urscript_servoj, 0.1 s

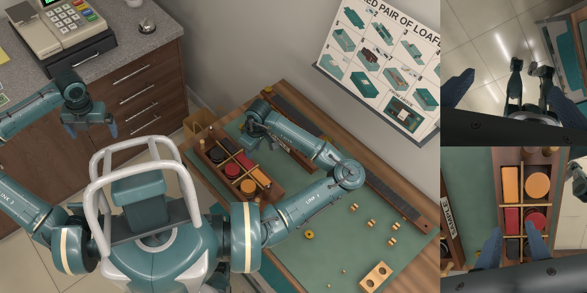R joints 98 63 -82 118 -80 101 6, 388 -262 189, 0 1 -100, -76 65 0, 34. L joints 149 48 -116 108 131 -98 54, 356 217 344, 0 0 -100, 0 -100 0, 110. Torso joints 387. Base. Camera -295 -151 1254, 55 0 -83, -1 -100 0
servoj([1.7045, 1.0994, -1.4368, 2.0560, -1.3964, 1.7573, 0.1082]) # right
rq_move(176) # right
servoj([2.5980, 0.8376, -2.0295, 1.8921, 2.2889, -1.7137, 0.9494]) # left
rq_move(0) # left
set_torso([0.387])
set_base([0.000, 0.000, 0.0000])

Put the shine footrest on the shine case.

servoj([1.6779, 1.2142, -1.4328, 2.0541, -1.4242, 1.7571, 0.0121]) # right
rq_move(114) # right
set_base([0.000, 0.000, 0.0001])
